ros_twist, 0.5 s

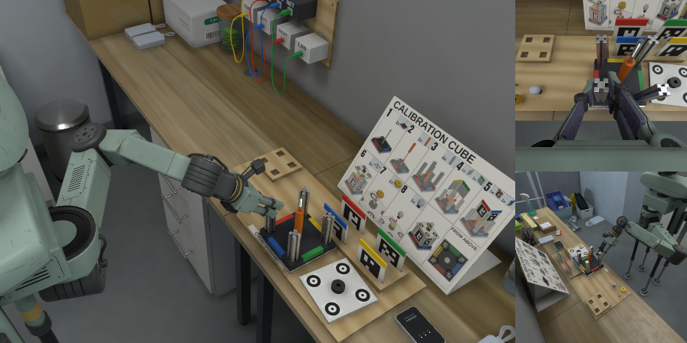R 683 20 136, 69 2 -72, 4 -100 1, 19. Base. Camera 250 -649 985, 37 63 -68, 86 -50 1

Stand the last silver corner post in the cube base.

twist: {linear: {x: 0.001, y: 0.001, z: -0.021}, angular: {x: 0.00, y: 0.00, z: 0.00}}
gripper: {position: 0.009}
cmd_vel: {linear: {x: 0.000, y: 0.000}, angular: {z: 0.000}}
